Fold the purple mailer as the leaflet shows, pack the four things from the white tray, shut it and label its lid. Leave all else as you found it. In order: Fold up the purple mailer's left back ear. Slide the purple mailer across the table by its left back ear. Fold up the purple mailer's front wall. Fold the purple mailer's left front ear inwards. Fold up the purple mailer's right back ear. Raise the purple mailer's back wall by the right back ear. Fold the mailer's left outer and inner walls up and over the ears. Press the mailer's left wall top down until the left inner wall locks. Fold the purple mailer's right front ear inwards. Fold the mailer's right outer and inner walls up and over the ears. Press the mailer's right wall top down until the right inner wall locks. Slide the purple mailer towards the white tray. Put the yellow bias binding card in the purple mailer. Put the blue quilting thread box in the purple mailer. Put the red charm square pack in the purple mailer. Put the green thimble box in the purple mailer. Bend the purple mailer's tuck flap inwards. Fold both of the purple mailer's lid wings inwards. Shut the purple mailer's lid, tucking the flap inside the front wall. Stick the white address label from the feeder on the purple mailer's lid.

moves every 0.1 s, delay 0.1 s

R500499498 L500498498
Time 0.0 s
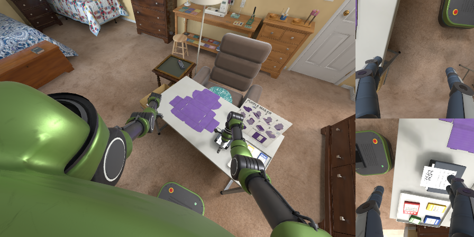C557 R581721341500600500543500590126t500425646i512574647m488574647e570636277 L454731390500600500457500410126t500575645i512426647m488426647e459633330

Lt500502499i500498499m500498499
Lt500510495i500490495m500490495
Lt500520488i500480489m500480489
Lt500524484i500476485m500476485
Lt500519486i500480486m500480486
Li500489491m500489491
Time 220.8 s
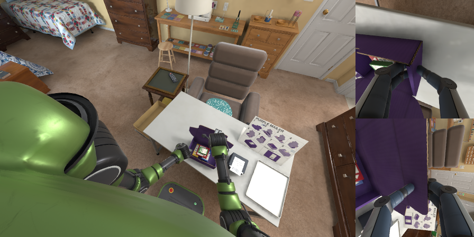C557 R568701349538555574525417549007t500491644i512515647m488515648e557656232 L522752338545587521421528554004t500511644i512489646m488489646e455656267

R494530485522500489500i500481491m500475488
R493531483524499488500t500513493i500481491
R492533481525499487500t500509496i500480491m500475488
R493530483520499490500t500510495i500482493m500478491
R495521489t500512493
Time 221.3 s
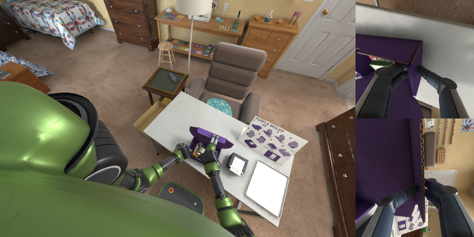C557 R567710345545521587509402519000t500500641i512514646m488513647e558656219 L523752338545587521421528554004t500511644i512489646m488490646e455656267

R498512494
R499508497501499500500
R500506498 Lt500480490m500518491
hold
Rt500515491i500483493
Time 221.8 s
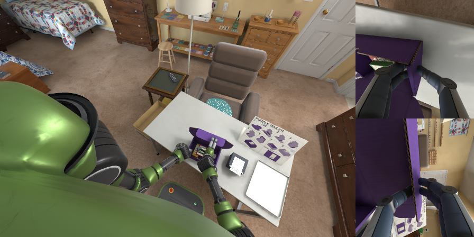C557 R565713343544512589505401511000t500499642i512514646m488514647e558656217 L522752338545587521421528554004t500511644i512490646m488490646e455656267

Rt500510494i500489496m500485495
Rt500502499i500497499m500496499
Rt500499500i500501500m500501500
Rt500497500i500502500m500502500
Rt500496500i500502499m500502499
Rt500492501i500503499m500502499
Rt500484502i500508499m500506498
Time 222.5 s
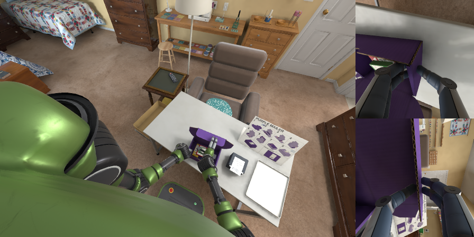C557 R565713343544513589506401512007t500496642i512520647m488520648e558656217 L522751338545587521421528554004t500511644i512489646m488490646e455656267

Rt500484503i500508499
Rt500487502
Rm500499498
R499499496499501501500m500496499
R493491485496501502500t500498501i500499500m500495499
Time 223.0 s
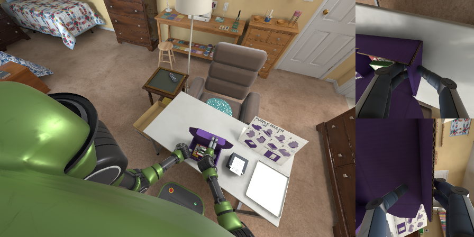C557 R565714342544513589506401512036t500477645i512531646m488530646e558656217 L522751338545587521421528554004t500511644i512489646m488490646e455656266

R487481473492500504500i500498500m500493499
R481473462490500505500i500497500m500493499
R480470460490500505500i500495500m500494499
R485478470i500494501
R492488483496500502500m500497500
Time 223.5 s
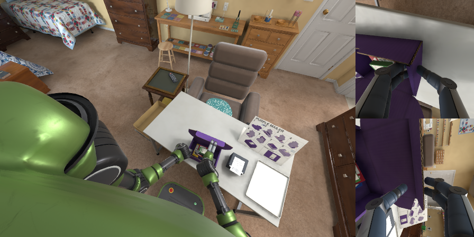C557 R559706331543525587511403522032t500476646i512527646m488523646e561655207 L522751338545587521421528554004t500511644i512490646m488490646e455656266

Rm500499501
Rm500501501
hold
Rt500499500i500501500m500502501 Lt500482492i500518492m500517492
R510493486498502502500t500495500i500505500m500506501 L500501499t500492497i500508497m500508497
R524484468495505506500m500505500 L500498499t500501500i500499500m500499500
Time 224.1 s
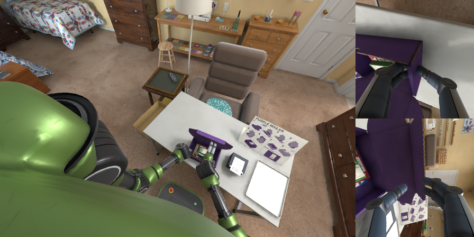C557 R558704328543528586512404525030t500476646i512523647m488523646e563655204 L522751338545587521421528554004t500511644i512489646m488490646e455656266

R536478450490508512500 Lt500502500i500498500m500498500
R540478439485510517500 L500497499t500503500i500497500m500497500
R534491439480510523500m500501500 Lt500503500i500497500m500497500
R526509446476508527500 Lt500510500i500490500m500491500
R520528468476506532500 Lt500517500i500486500m500486500
